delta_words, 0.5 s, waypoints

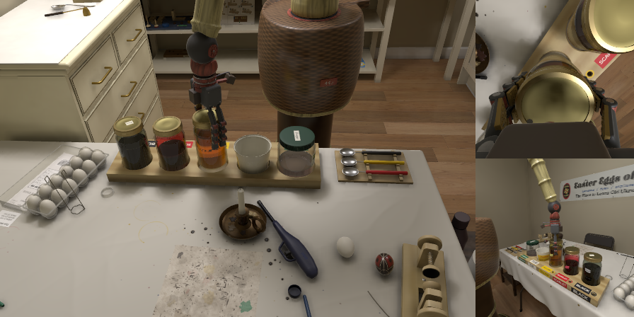R -125 697 982, -3 100 -2, -56 0 83, 91. Camera 837, -4 63 78, 100 6 0

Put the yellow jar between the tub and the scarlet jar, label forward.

R down 26 near 1 tipaway 0 close 11
